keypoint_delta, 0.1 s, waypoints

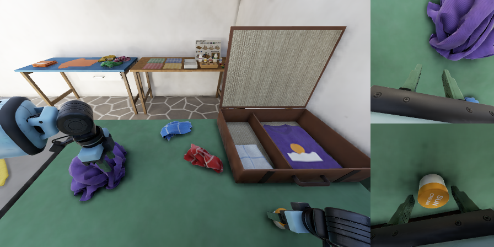R 356 546 116, 0 94 34, -100 0 -1, 80. L -279 407 247, 0 100 -1, -19 1 98, 44. Base. Head 0 41. Camera 1377, 0 66 75, 100 0 0

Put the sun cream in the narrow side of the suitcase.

R500510491500499505500498505 L501500501500500499499500499 B500500500 E500505
